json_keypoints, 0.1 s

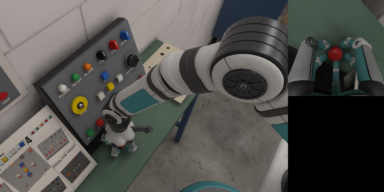R 583 97 7, 0 0 -100, 31 95 0, 46, tips 0 -31 146, 30 -10 147, 18 25 147, -19 25 147, -30 -10 147. Base. Camera 335 341 831, 31 -47 -83, -81 -59 4
{"arm": {"points": [582.3, 97.2, 126.5, 572.3, 65.8, 6.5, 593.0, 128.8, 6.6], "thumb": [0.0, -31.2, 146.4], "index": [29.6, -9.7, 146.6], "middle": [18.0, 25.0, 146.8], "ring": [-18.6, 25.5, 146.6], "little": [-29.8, -9.9, 146.8]}, "base": [0.0, 0.0, 0.000]}

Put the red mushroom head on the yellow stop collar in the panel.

{"arm": {"points": [582.1, 97.3, 126.5, 572.9, 67.9, 6.5, 592.3, 127.0, 6.6], "thumb": [0.0, -28.2, 146.4], "index": [26.6, -8.7, 146.6], "middle": [16.0, 22.0, 146.8], "ring": [-16.6, 22.5, 146.6], "little": [-25.8, -8.9, 146.8]}, "base": [0.0, -0.2, 0.000]}
